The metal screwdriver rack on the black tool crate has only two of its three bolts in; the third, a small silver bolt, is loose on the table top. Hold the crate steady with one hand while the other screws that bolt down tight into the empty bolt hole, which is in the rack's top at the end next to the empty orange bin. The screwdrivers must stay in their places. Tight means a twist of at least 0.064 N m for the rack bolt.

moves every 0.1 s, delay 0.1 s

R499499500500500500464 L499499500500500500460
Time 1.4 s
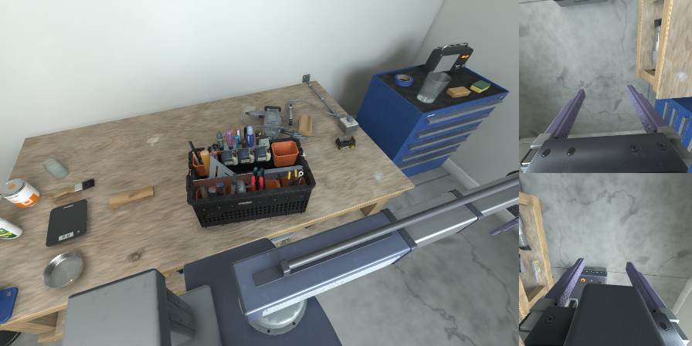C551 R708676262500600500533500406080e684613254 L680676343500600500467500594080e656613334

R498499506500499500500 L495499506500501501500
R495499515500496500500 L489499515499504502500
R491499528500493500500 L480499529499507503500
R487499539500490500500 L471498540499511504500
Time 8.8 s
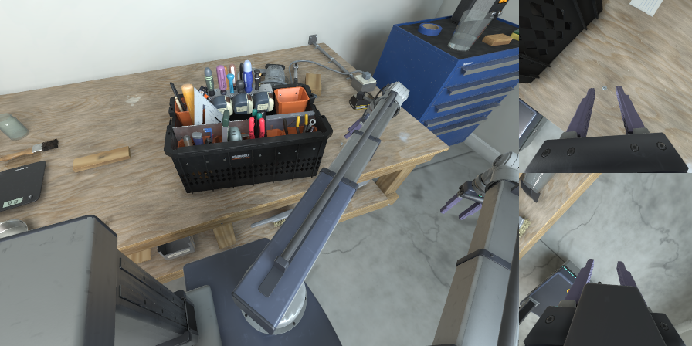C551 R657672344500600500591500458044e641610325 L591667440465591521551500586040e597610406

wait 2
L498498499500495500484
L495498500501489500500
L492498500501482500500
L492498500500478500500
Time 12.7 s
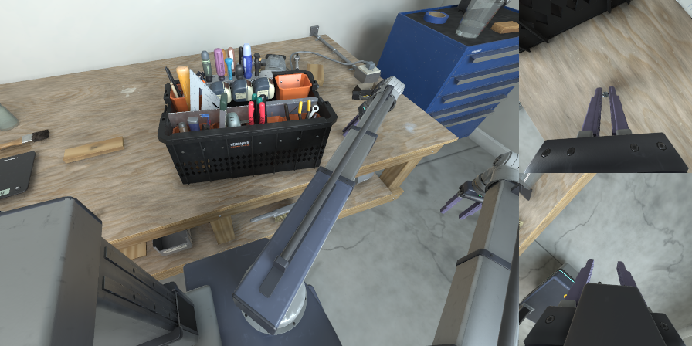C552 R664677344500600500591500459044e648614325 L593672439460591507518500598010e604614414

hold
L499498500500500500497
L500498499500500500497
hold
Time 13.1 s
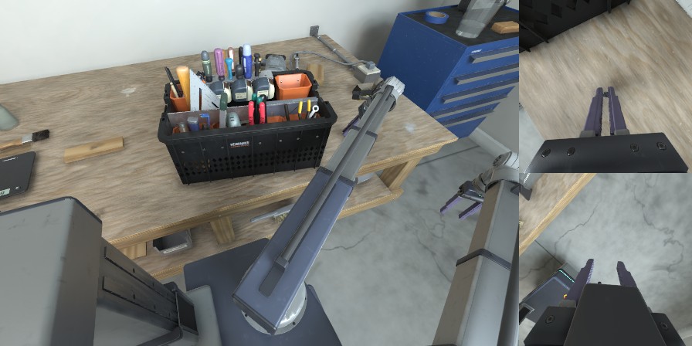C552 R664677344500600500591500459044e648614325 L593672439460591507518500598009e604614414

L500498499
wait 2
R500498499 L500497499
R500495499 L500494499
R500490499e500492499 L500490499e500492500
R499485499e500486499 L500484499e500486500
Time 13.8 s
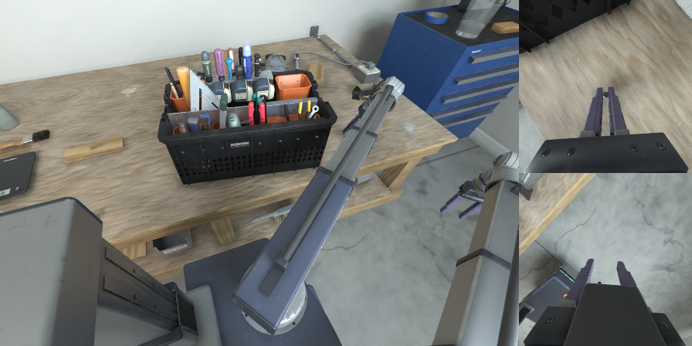C551 R664675349500600500591500459044e648613330 L592670444460591507517500599009e603613419

R499480499e500482499 L500480499e500482500
R499476499e500478500 L500475500e501478500
R500472500e500476500 L500471500e502476500
R500468500e500475500 L500467499e503475499
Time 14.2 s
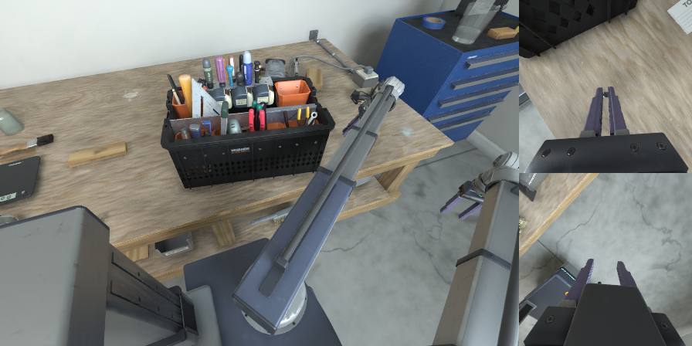C552 R666678341500600500591500458044e650616322 L596673437460591507518500598009e607616411

R500467500e500475500 L500466499e503475499
R500467499e500475499 L499467499e502475499
R500466499e500475499 L499467499e501475500
R500467499e500475499 L499468499e500475499
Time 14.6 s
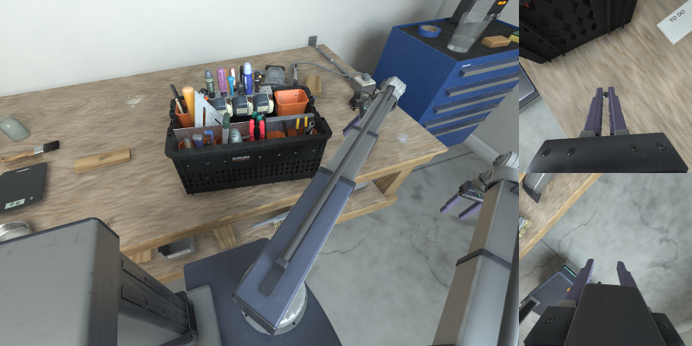C550 R662670348500600500590500457044e645608329 L592664444458591508520500598009e604608418

R500467499e500475499 L500469499e500475500
R500467499e500475499 L500469499e500475500
R500467499e500475499 L500469499e500475500
R500467499e500475499 L500469499e500475500
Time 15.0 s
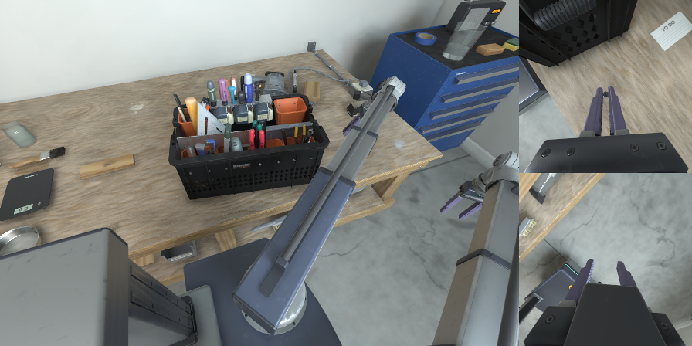C551 R661676346500600500591500458044e645615327 L591670441459591508518500598009e602615415

R500467499e500475499 L500468499e501475500
R499467499e500475499 L500468499e501475500
R499467499e500475499 L500469499e501475500
R499467499e500475499 L500469499e500475500
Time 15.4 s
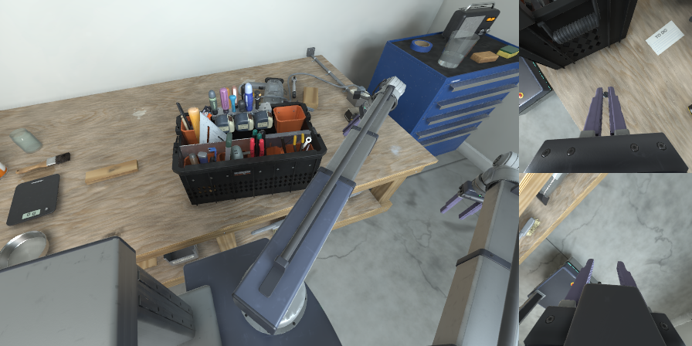C550 R661673350500600500591500459044e644612330 L590668445458591508518500598009e602612419

R500466499e500475499 L499467499e501475499
R500466499e500475499 L499468499e501475499
R500467499e500475499 L500468499e501475500
R500466499e500475499 L500468499e500475500
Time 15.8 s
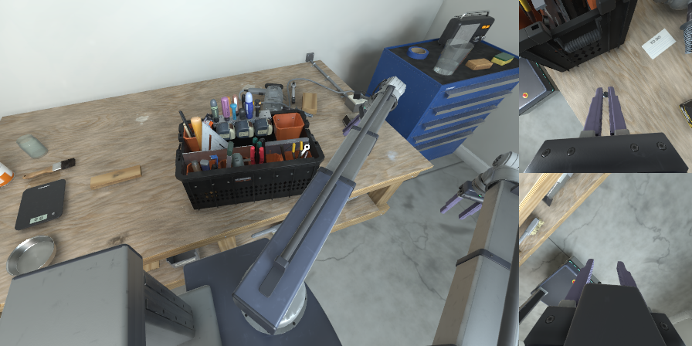C551 R660674345500600500591500459044e643613326 L589669441458591508518500598009e601613415

R500466499e500475499 L500468499e501475500
R500467499e500475499 L500468499e500475499
R500467499e500475499 L500468499e500475499
R500466499e500475499 L500468499e501475499
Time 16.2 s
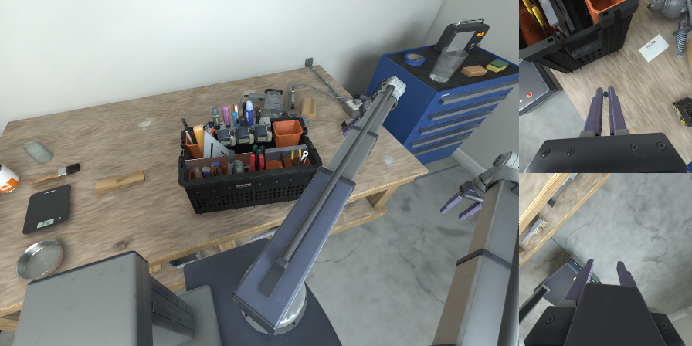C552 R662676344500600500591500459044e646614325 L592670439458591507518500598009e603614414

R500467499e500475499 L499468499e500475499
R499468499e500475499 L499469499e499475499
R499471499e500475499 L499473499e498475500
R499476499e500477499 L500477499e497477500
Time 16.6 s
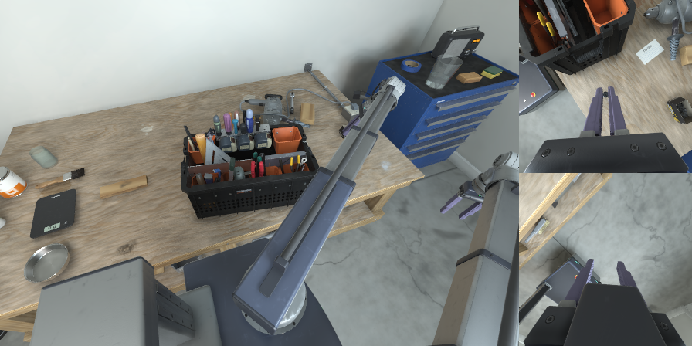C551 R660677342500600500591500458044e643615323 L589671438459591508518500598009e600615412

R500482499e500484499 L500483498e498484500
R500489499e500491499 L500489499e500491499
hold
hold
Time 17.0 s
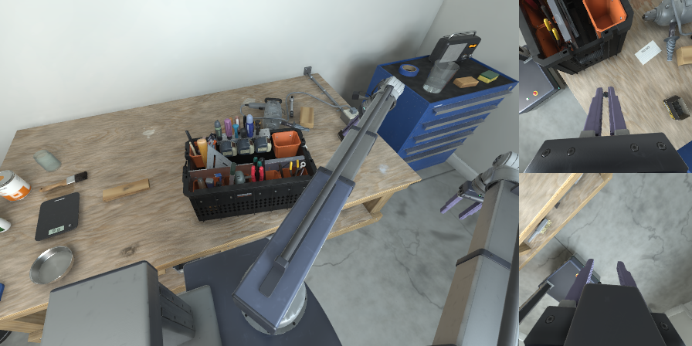C551 R665677349500600500591500459044e649614330 L594672444460591507518500598009e605614419

hold
R491499508500498500500 L492498503500496500500
R481499519501496500500 L483498509500491500500
R466499533501493500500 L471498516500485500500
R457499540500491500500 L463499520500481500500
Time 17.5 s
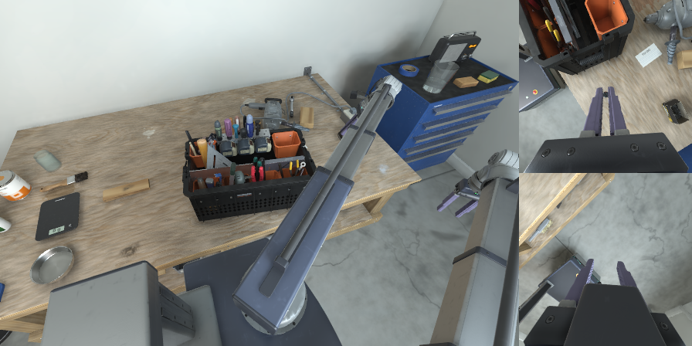C551 R662677353500600500592500461044e646614333 L591672446460591505513500599009e602614422

R449499546500490500500 L458498522501479500500
R447498545500490500500 L457498522500479500500
R445498544500491500500 L457498521500478500500
R444498541500491500500 L457498520500478500500
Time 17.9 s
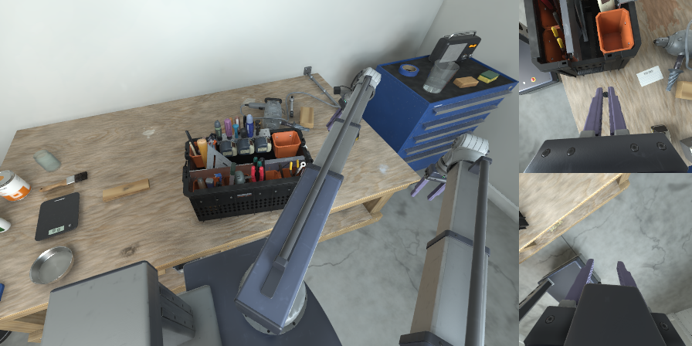C551 R644677369500600500596500473044e631614347 L576672454460591495487500599009e590614435

R441498540501490500500 L457498519501478500500
R440498538501490501500 L457498518501479500500
R439498535500490501500 L457498517500479500500
R437498535500490501500 L456497517500479500500
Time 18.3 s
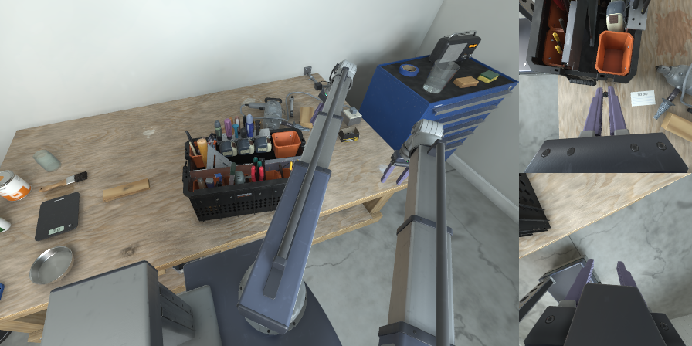C551 R622677384501600500599499485044e612614361 L560672462463592484459500591009e574614448

R436498532500490500500 L456497517500479500500
R435498530501491500500 L456497516500478500500
R433498527501491500500 L456497515500478500500
R432499526501491500500 L456498514500478500500
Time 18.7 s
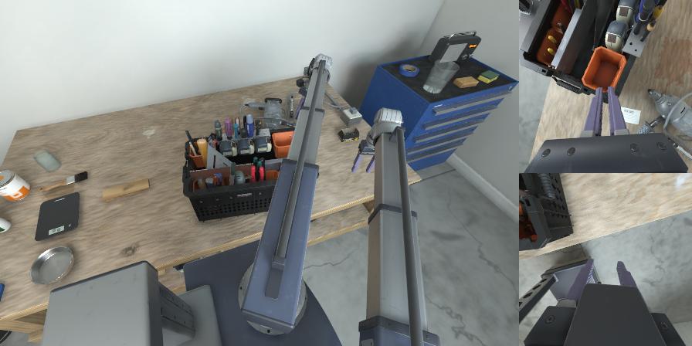C551 R598677397500600500600500498044e590614373 L543672469469592474435500576009e556614460

R431499524500490500500 L456498514500479500500
R432499521500490501500 L456498513500479500500
R443498516500492501500 L464497509500484500500
R457498511500494501500 L479497504501490501500
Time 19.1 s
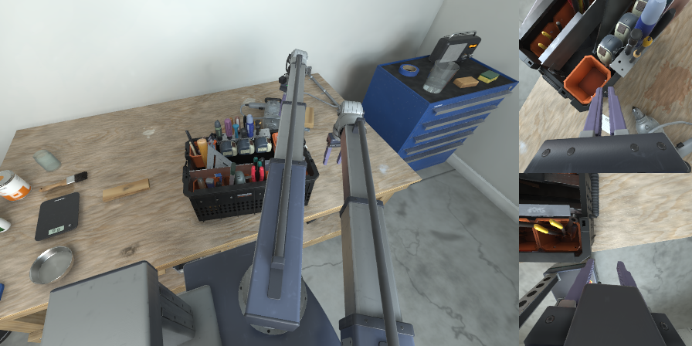C551 R572677407501600500599499511044e567614382 L526672474478591466416500554009e537614470

R476498505
hold
hold
hold
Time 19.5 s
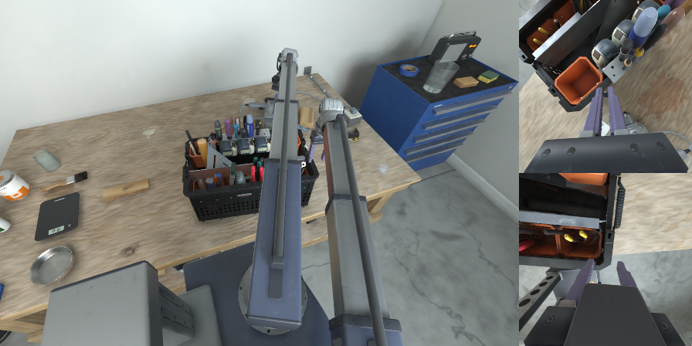C553 R552679405500600500599500517044e550616379 L512674470481591464411499546009e522616466

hold
L500497499
L495497496500502499500
R502498498 L487497491500506499500
R503498497501499500500 L479497487500508499500
R504498497 L477497485500510500500
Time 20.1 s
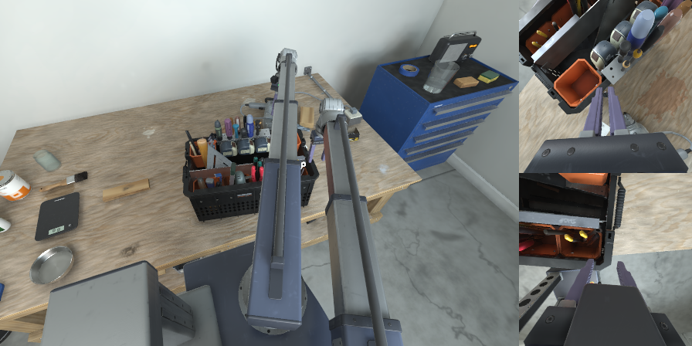C551 R558674404500600500599500515044e555611379 L518669469480592465414500551009e528611465

R504498497 L481497488500508500500
hold
L497497498
hold
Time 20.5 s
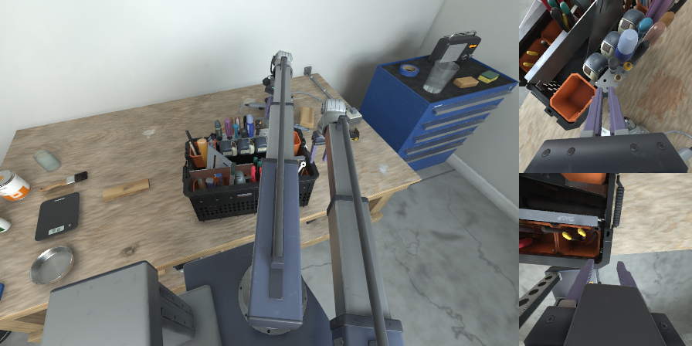C551 R563676408500600501599500516044e560613382 L514671469477592467419500559009e527613464

hold
hold
L500497499500500500500
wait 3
R501500500 L501500499
R501507500e499509503 L501506499e500509502
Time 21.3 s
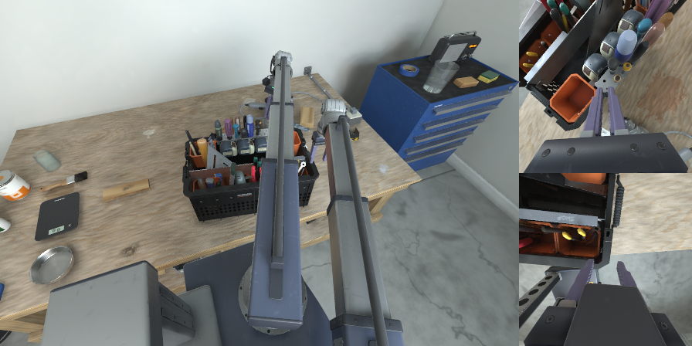C551 R563676408500600501599500516044e560613382 L514671469476591467419500559009e527613464

R501516499e499517502 L501515499e499517501
R500523499e498523502 L500523500e499523501
R500525499e499525502 L500525500e499525501
R500522499e499524502 L500521499e499524502
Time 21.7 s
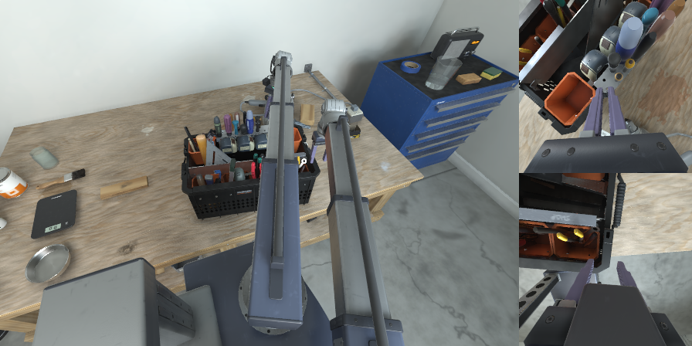C551 R560677406500600501599500516044e558613380 L511672467477592467419500558009e524613462

R500514499e499516502 L501513499e500516502
hold
hold
hold
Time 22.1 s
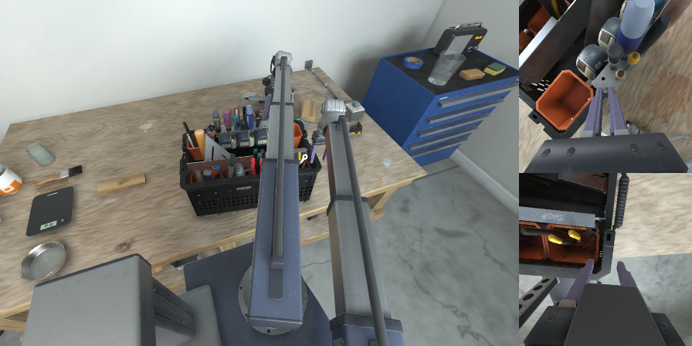C551 R559675407500600501599500516044e556613381 L510670468477591467419500558009e523613463

R501498499 L498497497
R502499500499500499500 L496498495
R503499500 L494498493
R502498500 L495497494
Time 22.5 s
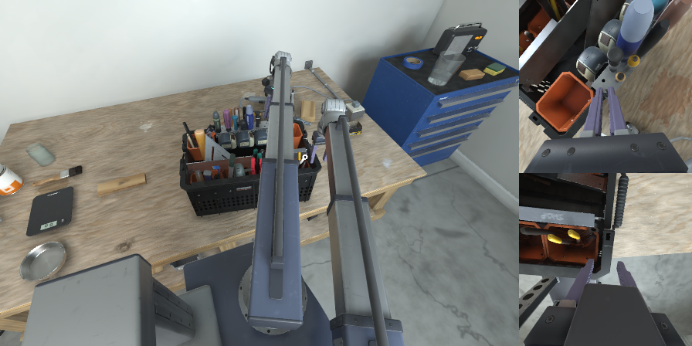C551 R558677407500600500599500516044e555614382 L508672467477591467419500558009e521614463

L496497496
R501498499 L499497498
hold
hold
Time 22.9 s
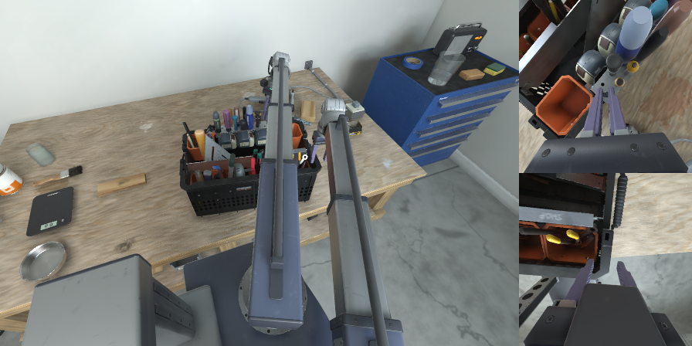C551 R560674403501600500599499516044e557611378 L508669462477591467419500558009e521611457

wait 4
R500499499 L500498499
R500500499 L500500499
R500502499 L500501499
R500502499 L500502499
R500503499 L501502499
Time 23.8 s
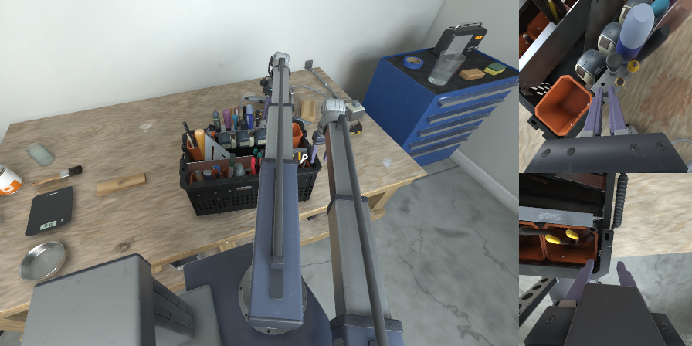C551 R560675403501600500599499516044e557612378 L508669462477591467419500558009e521612457

R501503499 L501502499
R501503500 L501502499
R501503500 L500502499
R500504499 L500503499
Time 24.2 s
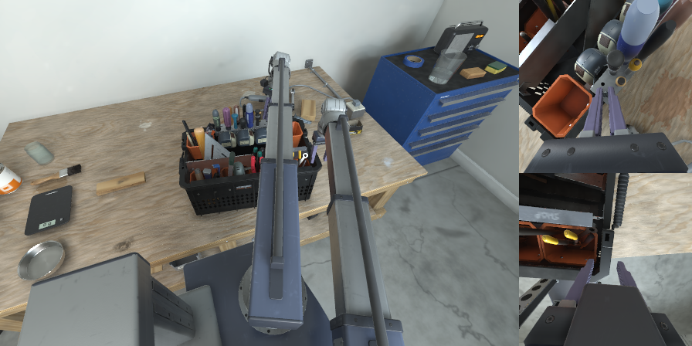C552 R563675403501600500599499516044e560612377 L511670462477591467419500558009e524612457

R500503499 L500502499
R500503499 L500502499
L500500499
R500498499 L500497499
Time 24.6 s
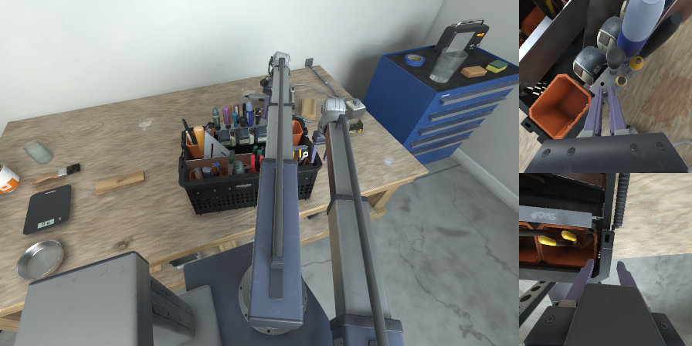C552 R560677404501600500599499517044e556614379 L507672463477591467419500558009e520614458

hold
hold
hold
hold
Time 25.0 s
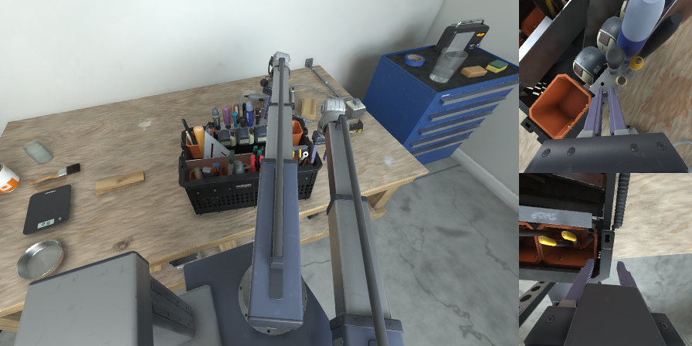C552 R556677406501600500599499516044e553614381 L504671465477591467419500558009e517614460

R501498499500500500497
R501498499500500500496
hold
hold
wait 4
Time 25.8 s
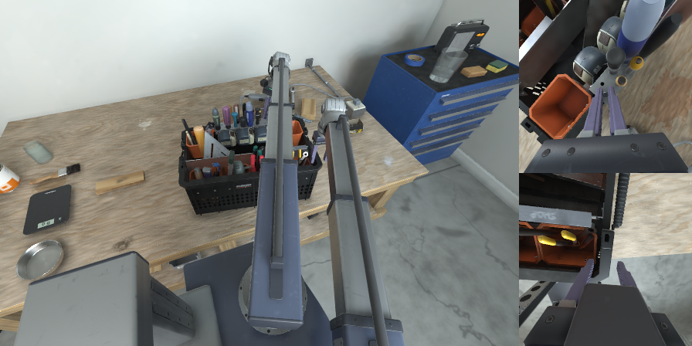C552 R557677406501600500599499516041e553613381 L504671465477591467419500558009e517613460

R500498499500500500497
hold
R500498499500500500497
hold
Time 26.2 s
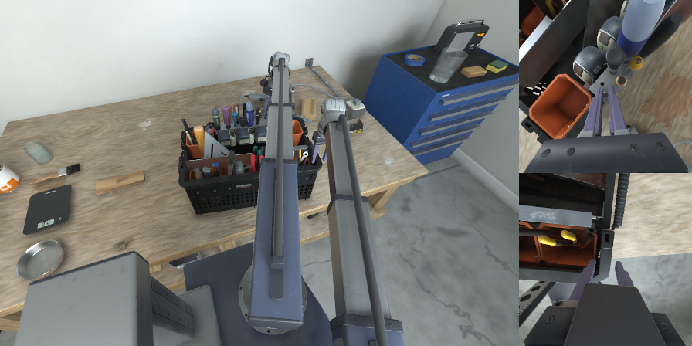C552 R557677406501600500599499516037e553613381 L504671465477591467419500558009e517613460

R500498499500500500497
hold
R500498500500500500497
hold
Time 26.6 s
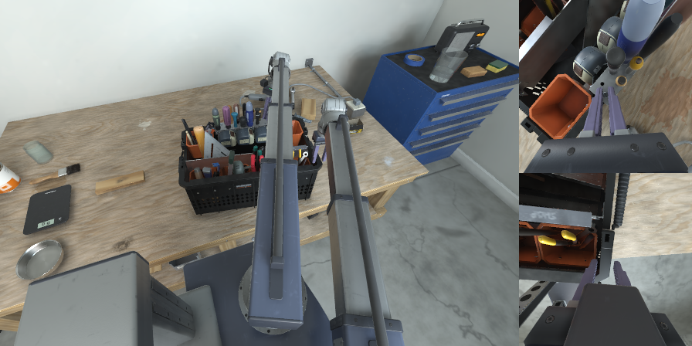C552 R557677406501600499599499516031e553613381 L504671465477591467419500558009e517613460

R500498499501500500497
hold
R500498499500500500497
hold
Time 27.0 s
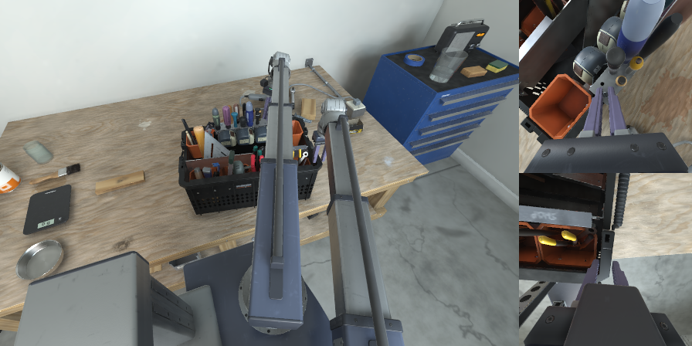C552 R556677406501600500599499516025e553613381 L504671465477591467419500558009e517613460

R501498499500500500497
hold
R501498499
hold
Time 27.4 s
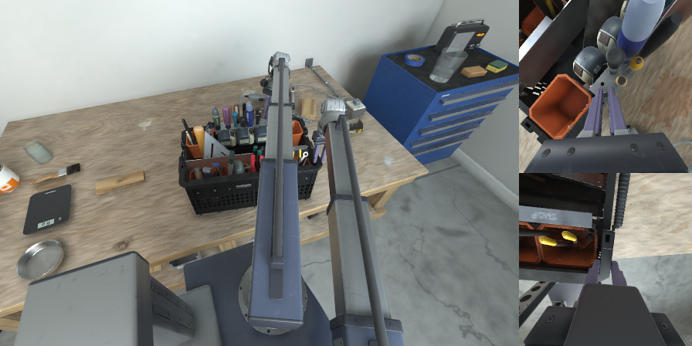C552 R556677406501600500599499516021e553613381 L504671465477591467419500558009e517613460

hold
R501498499500500500496
R501498499500500500509
hold
hold
hold
hold
hold
hold
R500498499
hold
hold
hold
hold
hold
hold
R500498499500500500507
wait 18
L500497500500512500500
L500496500500523501500
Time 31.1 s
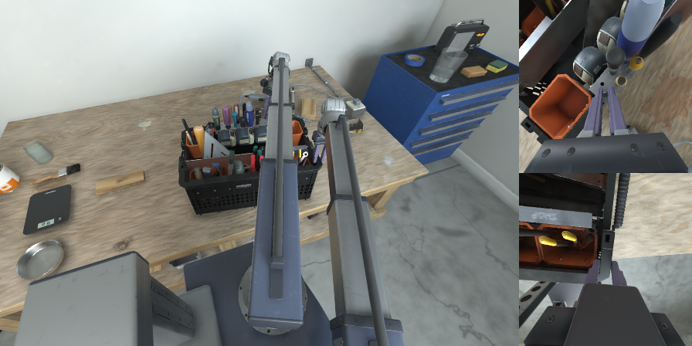C552 R556677406501600500599500516021e553613381 L504671465477591467419500559009e517613460

L500496500500531501500
L500496500500531501500
L500497500500532500500
L500497500500532500500
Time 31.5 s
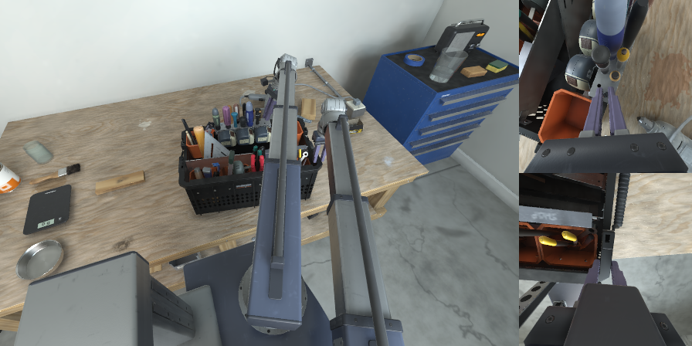C552 R556677406501600500599500516021e553613381 L504671466465591478447500585009e523613455

L500497500500532500500
L500497500500531500500
L501498500500531499500
L501498500500531499500
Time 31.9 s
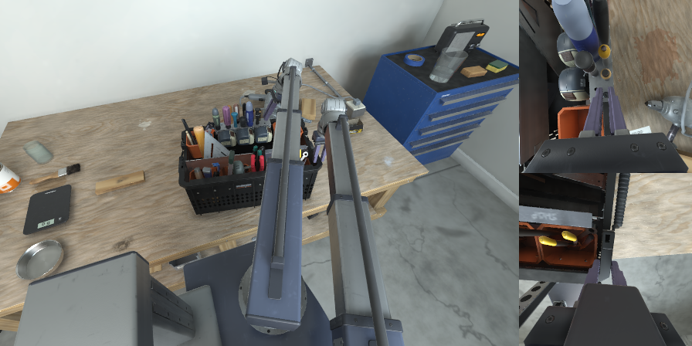C552 R556677406501600500599500516021e553613381 L504671466459591494486500599009e526613445

L501498500500532499500
L501497500500532500500
L502497500500532500500
L502497499500532500500
